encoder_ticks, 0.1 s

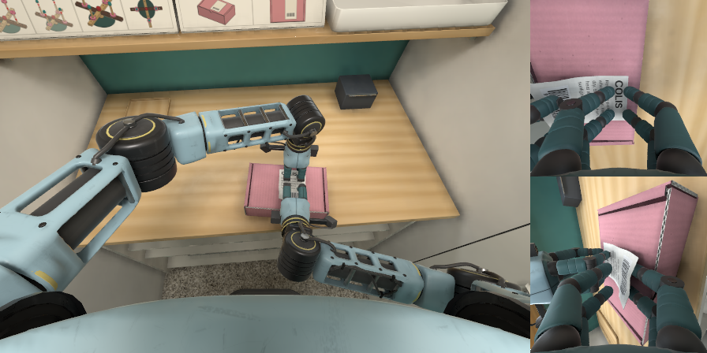R joints 13 31 -74 124 -34 -87 -100, 388 -73 92, 82 -6 -57, -57 4 -82, 19, tips 19 -16 131, 19 19 131, -19 16 131, -19 -16 131. L joints 71 -4 -93 63 -108 79 65, 468 -80 81, 4 0 -100, 100 -8 4, 11, tips 19 14 131, 19 -13 131, -19 -13 131, -19 13 131. Torso joints 824. Base. Head 0 60. Camera 120 0 648, 50 0 -86, 0 -100 0
2192,2405,1205,3459,1663,1055,912,19,19,-16,131,19,19,131,-19,16,131,-19,-16,131,2855,2002,989,2763,816,2948,2786,11,19,14,131,19,-13,131,-19,-13,131,-19,13,131,824,0,0,2048,2047,2726

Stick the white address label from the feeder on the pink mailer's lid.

2191,2406,1205,3462,1662,1052,911,21,19,-16,131,19,21,131,-19,16,131,-19,-17,131,2852,2004,988,2764,814,2944,2786,13,19,14,131,19,-16,132,-19,-15,132,-19,14,131,824,0,0,2048,2047,2726
